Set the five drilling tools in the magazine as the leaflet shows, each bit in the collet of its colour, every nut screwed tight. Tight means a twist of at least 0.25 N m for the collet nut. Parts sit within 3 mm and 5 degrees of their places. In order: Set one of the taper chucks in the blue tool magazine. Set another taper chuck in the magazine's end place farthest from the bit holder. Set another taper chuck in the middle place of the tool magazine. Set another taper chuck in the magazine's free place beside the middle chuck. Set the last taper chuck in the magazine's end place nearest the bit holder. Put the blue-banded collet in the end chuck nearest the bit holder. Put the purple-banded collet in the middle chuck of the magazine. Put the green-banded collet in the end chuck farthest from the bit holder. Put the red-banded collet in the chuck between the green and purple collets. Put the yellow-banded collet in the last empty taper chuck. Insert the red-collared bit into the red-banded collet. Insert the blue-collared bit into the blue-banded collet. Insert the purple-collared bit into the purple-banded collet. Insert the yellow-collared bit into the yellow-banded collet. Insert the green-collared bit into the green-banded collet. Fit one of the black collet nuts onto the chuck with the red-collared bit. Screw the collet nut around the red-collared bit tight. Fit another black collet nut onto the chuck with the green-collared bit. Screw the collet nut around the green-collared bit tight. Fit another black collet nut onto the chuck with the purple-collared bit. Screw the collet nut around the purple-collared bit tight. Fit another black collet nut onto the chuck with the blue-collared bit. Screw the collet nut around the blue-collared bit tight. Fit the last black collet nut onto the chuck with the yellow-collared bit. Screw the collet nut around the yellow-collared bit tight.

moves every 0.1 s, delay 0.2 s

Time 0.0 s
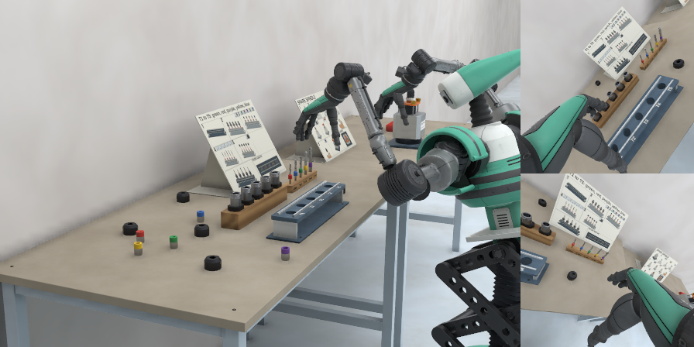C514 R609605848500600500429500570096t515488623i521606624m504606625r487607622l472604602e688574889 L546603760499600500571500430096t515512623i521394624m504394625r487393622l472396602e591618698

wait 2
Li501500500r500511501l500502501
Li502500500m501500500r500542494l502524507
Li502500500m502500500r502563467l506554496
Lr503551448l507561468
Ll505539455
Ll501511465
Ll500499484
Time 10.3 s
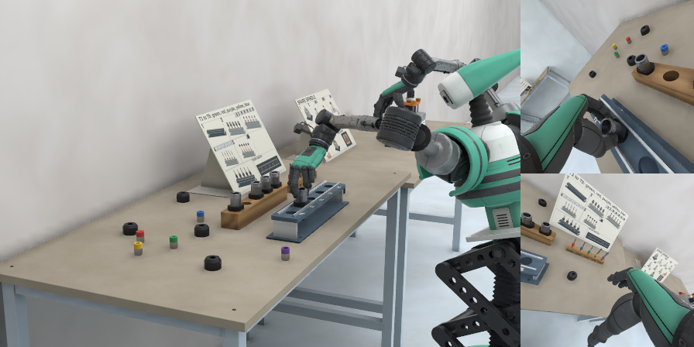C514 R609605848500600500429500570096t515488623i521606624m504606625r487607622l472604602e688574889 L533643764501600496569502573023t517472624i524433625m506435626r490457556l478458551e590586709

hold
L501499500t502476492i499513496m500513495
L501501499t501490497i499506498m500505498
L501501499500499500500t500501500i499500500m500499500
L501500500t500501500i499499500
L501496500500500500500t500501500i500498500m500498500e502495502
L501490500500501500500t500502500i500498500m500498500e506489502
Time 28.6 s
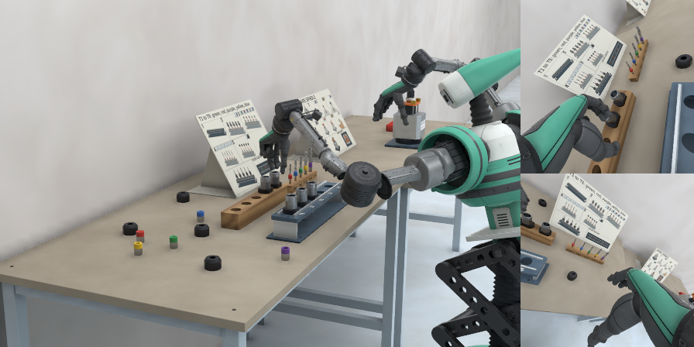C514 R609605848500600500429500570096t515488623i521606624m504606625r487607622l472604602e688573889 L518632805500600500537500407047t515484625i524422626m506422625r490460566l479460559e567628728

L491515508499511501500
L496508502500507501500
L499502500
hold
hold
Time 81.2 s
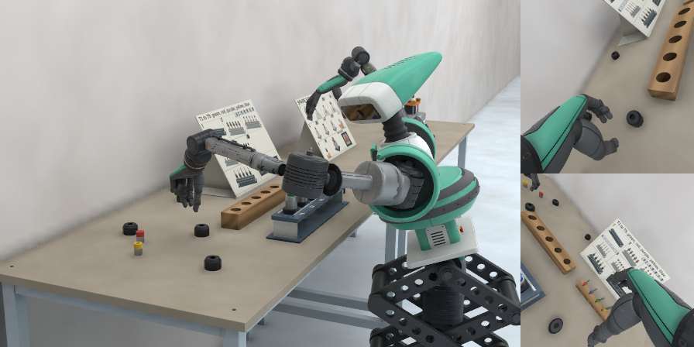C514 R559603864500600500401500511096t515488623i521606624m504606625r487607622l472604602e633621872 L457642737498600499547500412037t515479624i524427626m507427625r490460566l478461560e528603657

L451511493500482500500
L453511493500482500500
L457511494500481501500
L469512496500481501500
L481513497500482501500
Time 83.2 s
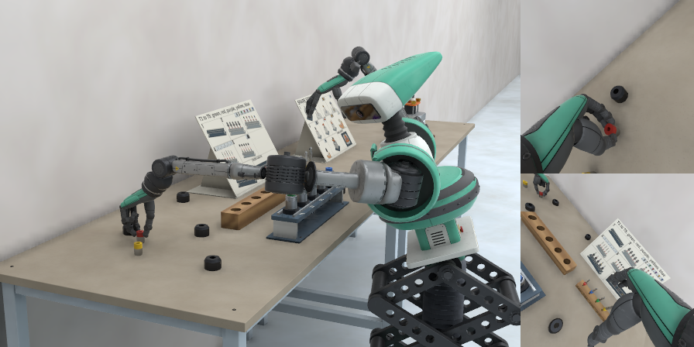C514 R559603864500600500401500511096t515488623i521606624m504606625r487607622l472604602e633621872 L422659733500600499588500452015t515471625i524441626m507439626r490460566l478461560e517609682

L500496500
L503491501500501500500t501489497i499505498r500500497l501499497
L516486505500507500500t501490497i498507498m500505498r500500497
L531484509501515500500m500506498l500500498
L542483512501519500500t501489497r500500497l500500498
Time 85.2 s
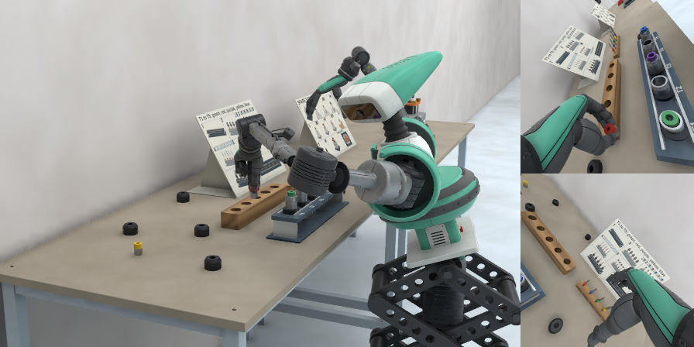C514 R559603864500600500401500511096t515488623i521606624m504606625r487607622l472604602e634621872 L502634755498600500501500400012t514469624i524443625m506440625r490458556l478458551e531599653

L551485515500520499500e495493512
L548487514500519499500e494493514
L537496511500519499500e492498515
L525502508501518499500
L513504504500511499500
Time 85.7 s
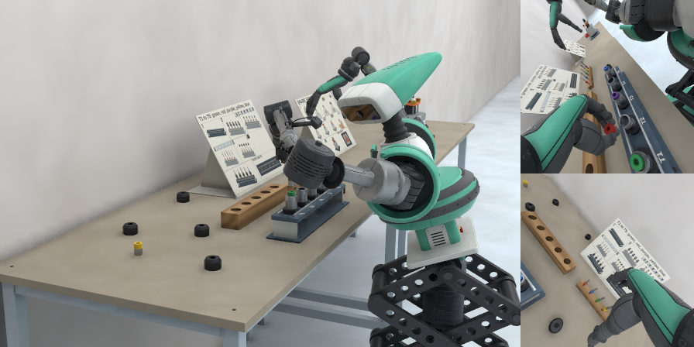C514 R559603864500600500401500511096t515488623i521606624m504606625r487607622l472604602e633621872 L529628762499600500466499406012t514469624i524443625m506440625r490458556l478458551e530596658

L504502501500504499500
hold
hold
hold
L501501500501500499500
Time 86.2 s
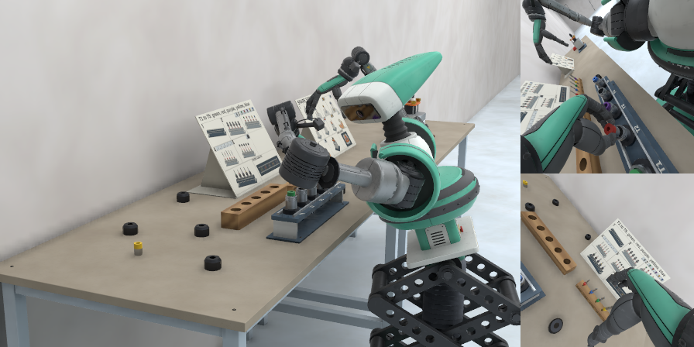C514 R559603864500600500401500511096t515488623i521606624m504606625r487607622l472604602e633621872 L533629763500600500453500412012t514469624i524443625m506440625r490458556l478458551e527597661

L501504500502500499500
L501505500
L500505499
L500505499t503485495r499499499
L500506500
L500506500
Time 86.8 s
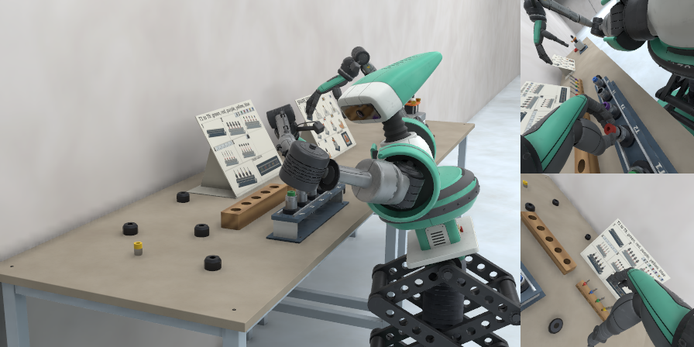C514 R559603864500600500401500511096t515488623i521606624m504606625r487607622l472604602e633621872 L534631763501600502453502412012t514469624i524443625m506440625r490458556l478458551e527599660

L500505500
L501505500
L501505500
L500505500
L500504500
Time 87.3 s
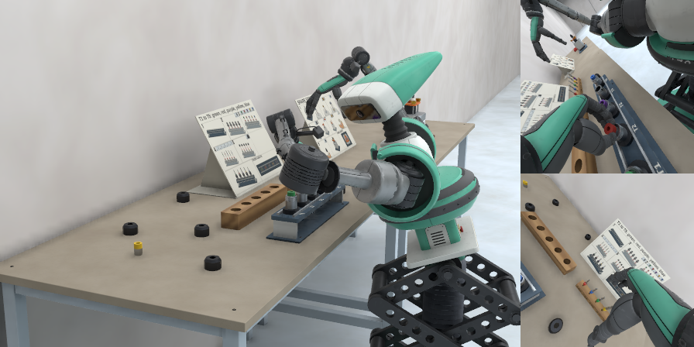C514 R559603864500600500401500511096t515488623i521606624m504606625r487607622l472604602e633621872 L534634763501600502453502412012t515468624i524442626m506440625r490457556l478458551e527600660

hold
L500499500
hold
hold
hold
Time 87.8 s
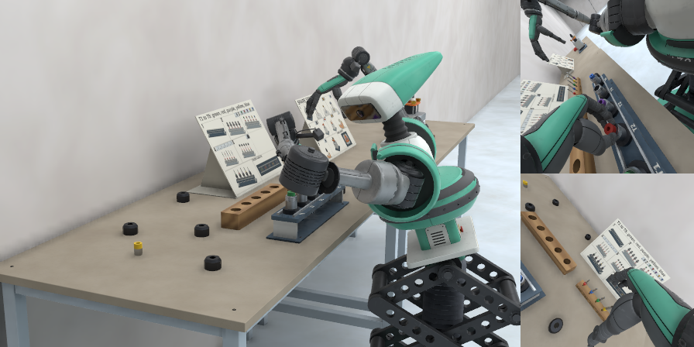C514 R559603864500600500401500511096t515488623i521606624m504606625r487607622l472604602e633621872 L534636763501600502453502412012t515468624i524442625m506440625r490457556l478458551e527601660

hold
hold
L500500499t500492498i499505499m500504499
Lt500499500i500501500m500501500
L501500500500499500500t500501500i500499500m500499500
L501499500t500501500i500498500m500499500
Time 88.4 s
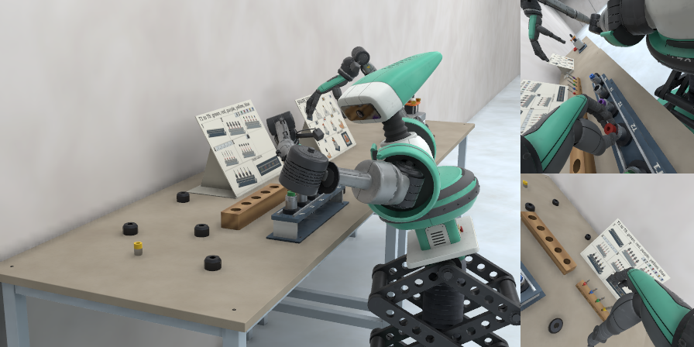C514 R559603864500600500401500511096t515488623i521606624m504606625r487607622l472604602e633621872 L533636763501600502453502412013t515468624i524442626m506440625r490457556l478458551e527601660

L500493500500500500500t500501500i500497500m500498500
L498486499t500502500i500497500m500497500
L487483493500494500500t500508500i500490500m500491500r500501502l500501501
L473485486500486500500t500509500i499488500m500490500r500502506l501502505
L461493479500482500500t500506500r500501505l500501503e511501481
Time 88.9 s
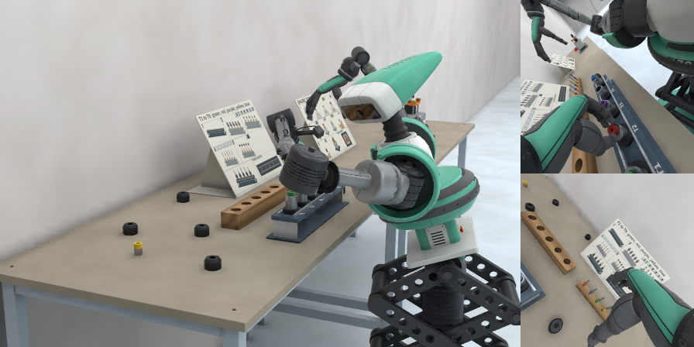C514 R559603864500600500401500511096t515488623i521606624m504606625r487607622l472604602e633621872 L533633763501600502454502411018t515471624i524439626m506438626r490457556l478458551e527600660

L455503476499482500500r500501503l501502504e512503481
L453508475499482500500r500500502l501502503e510505484
L453508475499482500500r500500502e509506486
L453508475499482500500r500500502l500500502e507505489
L453508475499482501500r500500502e506503492
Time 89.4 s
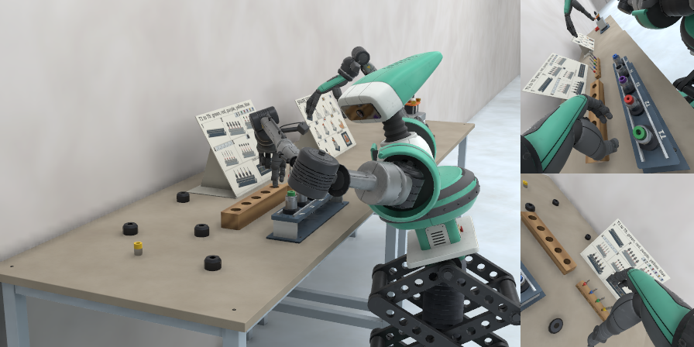C514 R559603864500600500401500511096t515488623i521606624m504606625r487607622l472604602e634621872 L516630754500600502479502402037t515479624i524427626m506428626r490459561l478461556e532601651

L454508475500482501500r500500502
L454508475500483501500r500500502l500499501
L453508476499483501500
L453508476499482500500
L453509476499482500500e498498503
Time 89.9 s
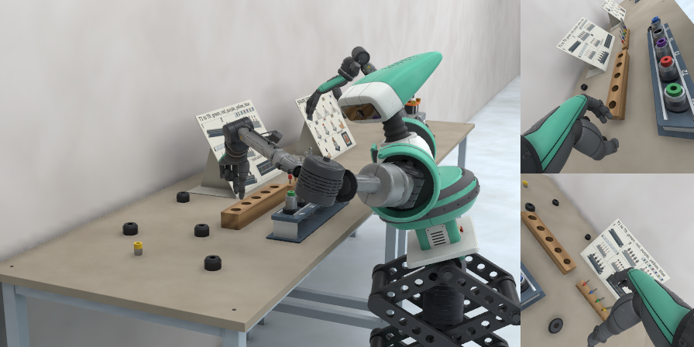C514 R559603864500600500401500511096t515488623i521606624m504606625r487607622l472604602e633621872 L487635740500600502515502401037t515479624i524427626m506428626r490459565l478461559e535604647

L454508475499482501500
L454507476499482501500l501500500
L454509476499482501500
L453508476499482501500
L453508476500482501500
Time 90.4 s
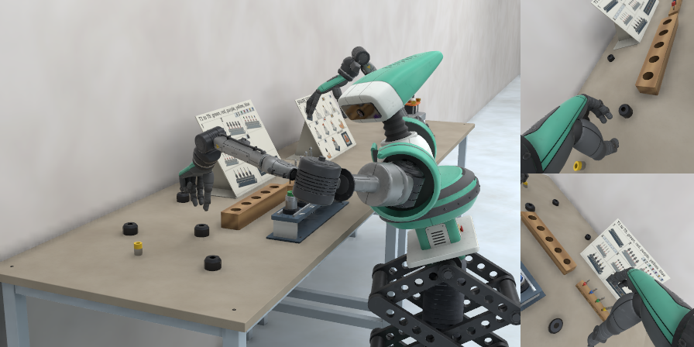C514 R559603864500600500401500511096t515488623i521606624m504606625r487607622l472604602e634621872 L462639728500600501547501412037t515479624i524427626m506428626r490459565l478461559e533604649

L453508476500482501500e487500518
L454509477499482501500e486498522
L456511478499482501500
L460515480499482501500
L473519487499482501500
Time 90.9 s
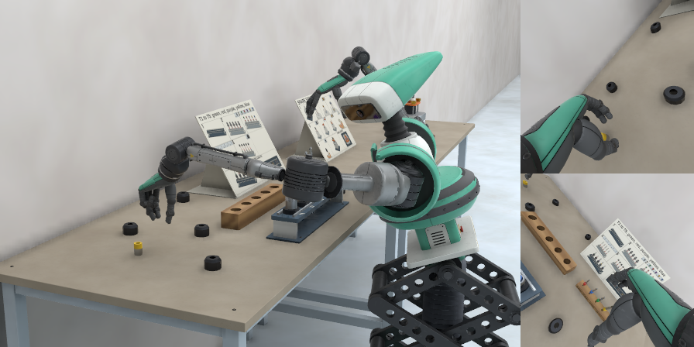C514 R559603864500600500401500511096t515488623i521606624m504606625r487607622l472604602e634621872 L436644715500600501574500432037t515479624i524427626m506428626r490459565l479461559e527605658

L486519494500484501500
L495511498500490501500
hold
L500499501
L500500501
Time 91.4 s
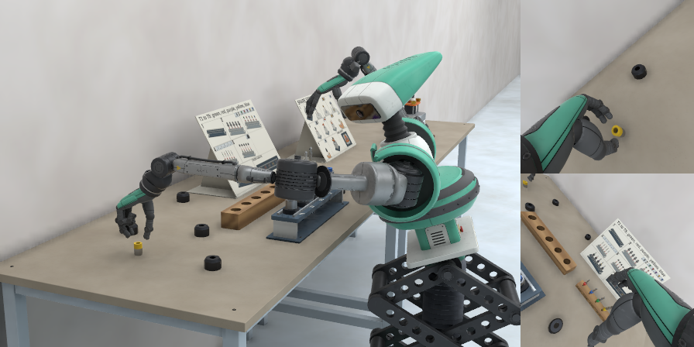C514 R559603864500600500401500511096t515488623i521606624m504606625r487607622l472604602e633621872 L424652709500600500590500456037t515479624i524427626m506428626r490459565l479461559e523608665

L500501501t500497500i500504500m500504500
L500509501t500495500i500507500m500506500
L500516502t500495500m500506500
L500517501t500496500i500507499m500506499
L500511500t500496500i500507499m500506499
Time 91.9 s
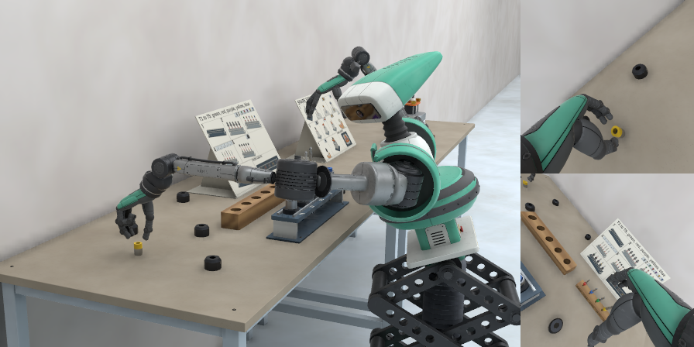C514 R559603864500600500401500511096t515488623i521606624m504606625r487607622l472604602e633621872 L423654709500600500590500456031t515477624i524431626m506431626r490459565l479461559e523608665

L501505500t500496500i500506500m500505500
L501501500t500496500i500504500m500504500
Lt500496500i500504500m500505500
Lt500501500i500506500m500500499
Lt500496499i500502499m500502499
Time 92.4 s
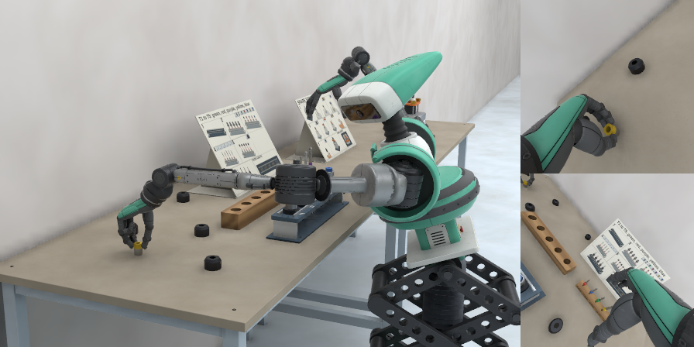C514 R559603864500600500401500511096t515488623i521606624m504606625r487607622l472604602e633621872 L423659709500600500590500456017t515471624i524440626m506439625r490459565l479461559e522610665

Lt501489497i499503498m500504498r500500498l500500498
Lt501487496r500500497
L500495500t501489497i499503499m500505498l501500497
L502491502i499505499m500506498r500500497
L513487510500505500500r500500497l501499498e504491493
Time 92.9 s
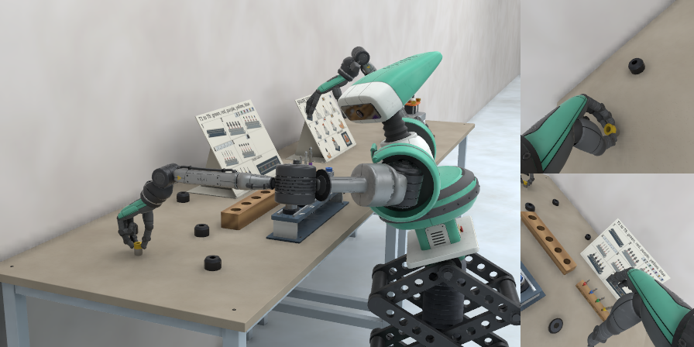C514 R559603864500600500401500511096t515488623i521606624m504606625r487607622l472604602e633621872 L423659709500600500590500456014t515469624i524441625m506440625r490459564l479461558e522610665

L527486520500511500500i499506498l500500498e509488485
L538485528500513500500t500489497m499507497r500500497l500500498
L543486531500513500500t500487497i499506498l500500498
L545486533500514499500t501486496i499507498m499508497r500499497l500499498
L545487534500514499500t501485496l500499498
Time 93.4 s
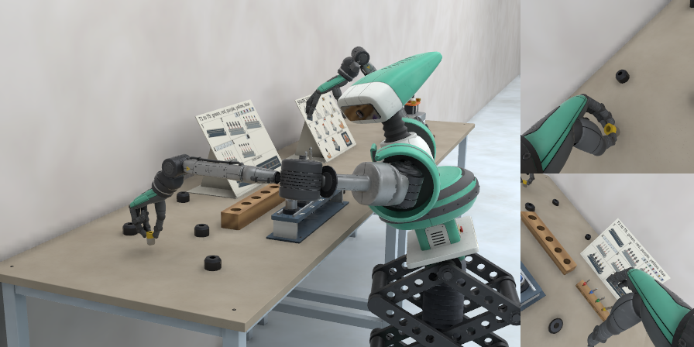C514 R559603864500600500401500511096t515488623i521606624m504606625r487607622l472604602e633621872 L433653717499600500584500445013t515469624i524442625m506440625r490459560l479460554e526606659

L545487534501513499500r500499498l500499498e508492491
L546487533501513499500r500499498
L546486534500514499500
L545486534500514499500
L545487534501514499500
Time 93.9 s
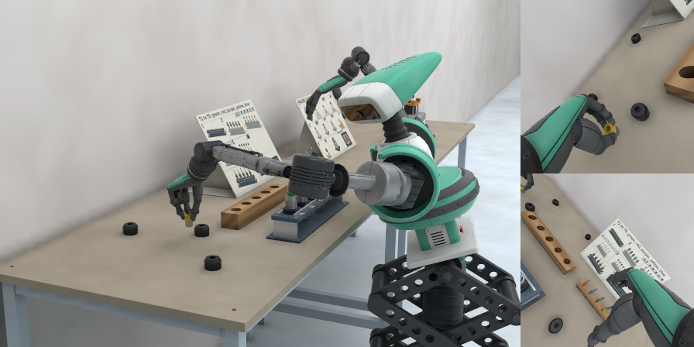C514 R559603864500600500401500511096t515488623i521606624m504606625r487607622l472604602e633621872 L458647733499600500568500427012t515468624i524442625m505440625r490458557l478459551e531602653

L545487533501513499500e501492504
L546487533500513499500e499490506
L546486534500514500500e497489510
L545487534501514500500
L544487533501513499500
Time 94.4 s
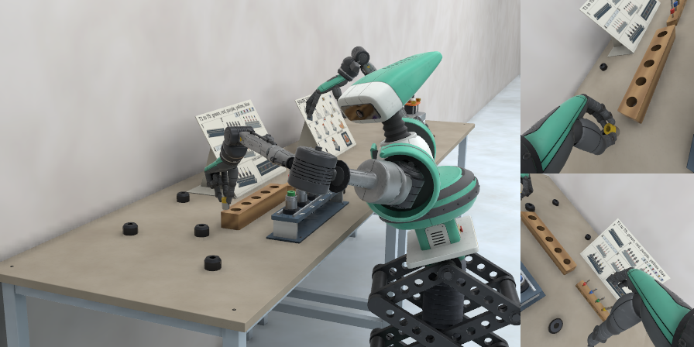C514 R559603864500600500401500511096t515488623i521606624m504606625r487607622l472604602e633621872 L482640751499600499548500412012t515468624i524442625m505440626r490458556l478459551e531599654

L545487533500513499500
L546486533500513500500e494488518
L546486533501513500500e494487522
L545487533501514499500e494487524
L544488533500514499500e493489527
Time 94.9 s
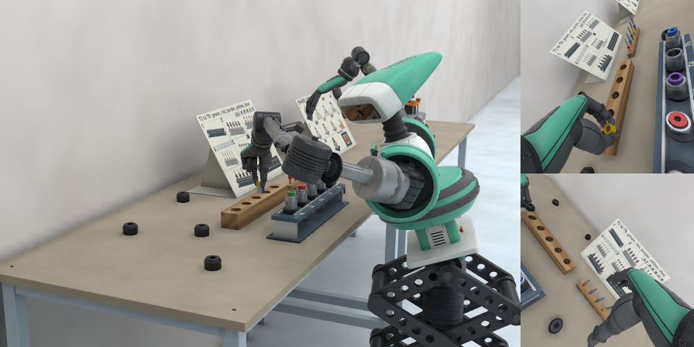C514 R559603864500600500401500511096t515488623i521606624m504606625r487607622l472604602e633621872 L507634768499600499525500403012t515468624i524442625m505440626r490458556l478459551e528594662

L544486533500513500500e494488530
L545487533501513500500e495489532
L545488532501513500500
L545491532501513499500
L542495530500513499500
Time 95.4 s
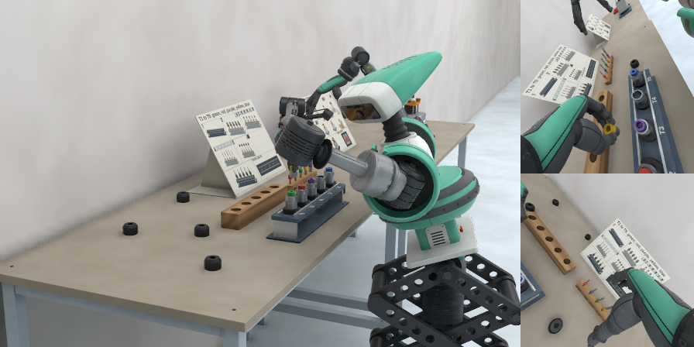C514 R559603864500600500401500511096t515488623i521606624m504606625r487607622l472604602e633621872 L531627785499600500500500400012t515468624i524442625m505440626r490458556l478459551e525587677

L530506522500513500500
L518514512501512500500t500486495i498507497m500509496r499499500l500499500e495508516
L507511505501507499500e497506507
hold
hold
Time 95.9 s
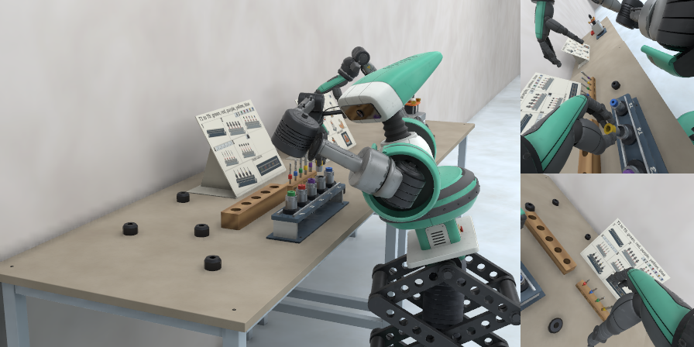C514 R559603864500600500401500511096t515488623i521606624m504606625r487607622l472604602e634621872 L550628798499600500476499403012t515468624i524442625m506440625r490458556l478459551e523586693

L500498499501500500500
hold
hold
L500500500
L500503499502500502500
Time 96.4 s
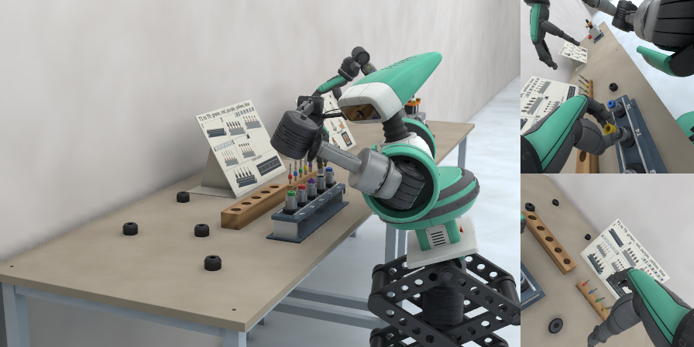C514 R559603864500600500401500511096t515488623i521606624m504606625r487607622l472604602e633621872 L550629798500600500474500403012t515468624i524443625m506440625r489457556l478458551e523587693

L500505498504500503500
L501505498504500502500
L501505499
L500505499
L500505500
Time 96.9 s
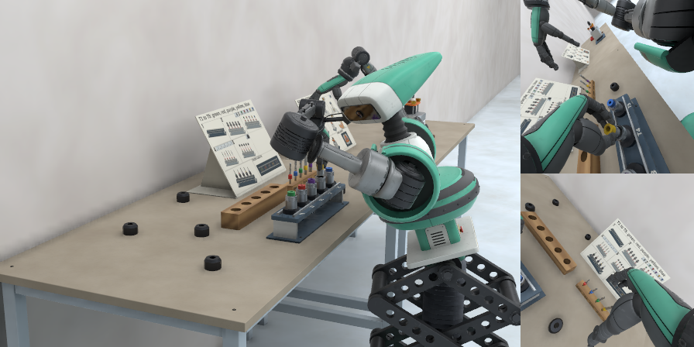C514 R559603864500600500401500511096t515488623i521606624m504606625r487607622l472604602e633621872 L550631798497600505474504404012t515468624i524443625m506440625r489457556l478458551e523587691

L500505500
L501505500
L501505499
L500506499
L500505500
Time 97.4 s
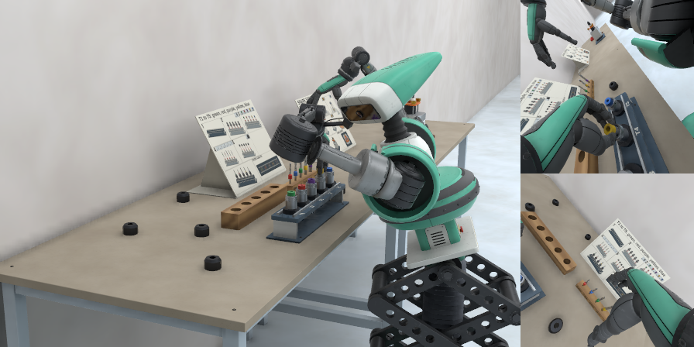C514 R559603864500600500401500511096t515488623i521606624m504606625r487607622l472604602e633621872 L550634798497600505474504404012t515468624i524443625m506440625r489457556l478458551e522589691

L500505500
L500503500
hold
L500499500
hold
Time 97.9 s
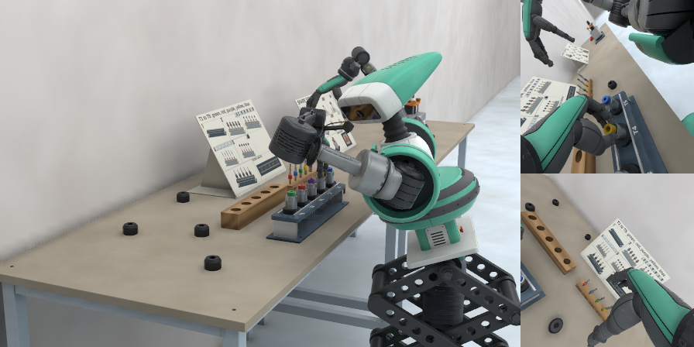C514 R559603864500600500401500511096t515488623i521606624m504606625r487607622l472604602e633621872 L550636798497600505474504404012t515468624i524443625m506440625r489457556l478458551e522590691

hold
hold
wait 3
Ri501500500r500492501l500499501
Ri502500500m501500500r500462496l502480507
Ri502500500m502500500r502437471l505448498
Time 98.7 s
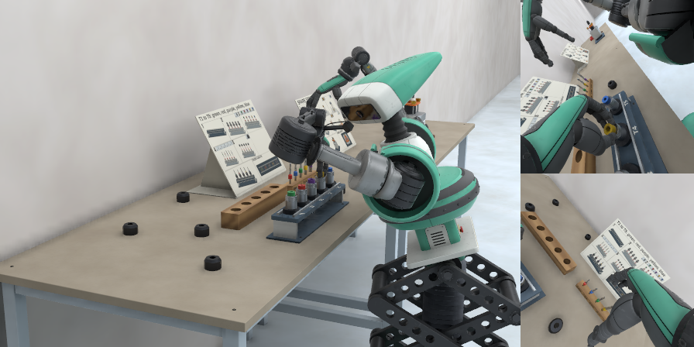C514 R559603864500600500401500511096t515488623i521606624m504606625r487607622l472604602e633621872 L550636798497600505474504404012t515468624i524443625m506440625r489457556l478458551e522589691

Rm502500500r502447450l507438471
Rr502474452l505459452
Rr501496473l502486462
Rl500500483
hold
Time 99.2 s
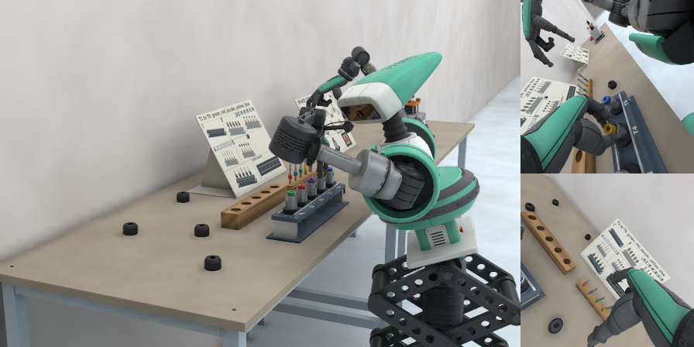C514 R559603864500600500401500511096t515488623i523606624m506606625r489540572l479538569e633621872 L550636798497600505474504404012t515468624i524443625m506440625r489457556l478458551e522589691

Rr500500499l500501498 L500500499t500493498i499503499m500505498
Rr500500499l501501499 Lt500501500i500501500m500501500
Rl501500499 Li500499500m500499500
L500500500500499501500t500501500i500498500m500498500
L500496500t500501500i500497500m500498500
